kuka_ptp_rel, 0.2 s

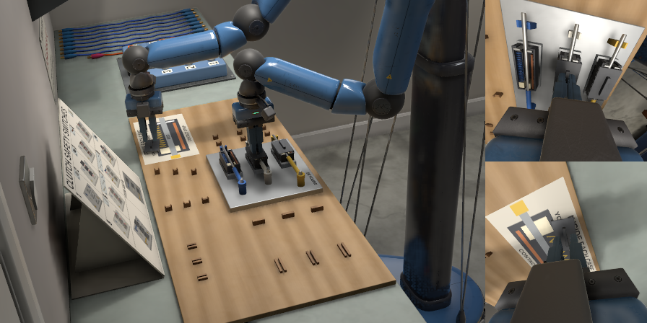R joints -2 37 52 0 -89 -76, 646 -197 51, 0 0 -100, 98 -21 0, 16. L joints -30 4 106 1 -110 -60, 404 28 77, 0 -1 -100, -100 1 0, 5. Torso joints 781. Base. Camera 754 1454 890, -19 -84 -50, -96 26 -8

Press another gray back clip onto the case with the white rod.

R: PTP_REL {A1 0.03, A2 0.00, A3 -0.07, A4 0.02, A5 0.07, A6 -0.03}
L: PTP_REL {A1 -0.03, A2 0.08, A3 0.23, A4 -0.01, A5 -0.31, A6 0.03}
L: GRIP(0.4)
